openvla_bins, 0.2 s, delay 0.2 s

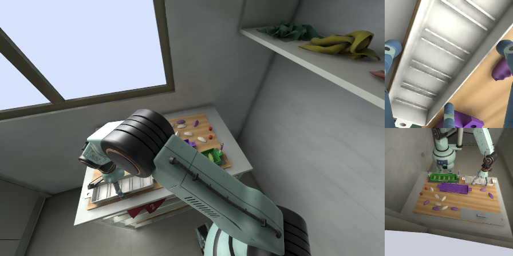R -350 266 673, 1 65 76, -29 -72 63, 137, tips 0 -76 147, 66 38 147, -66 38 147. Base. Camera 1551, 0 -65 -76

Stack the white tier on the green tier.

128 128 128 128 128 128 225 128 132 128 122 125 128 134 125 128 128 128 128
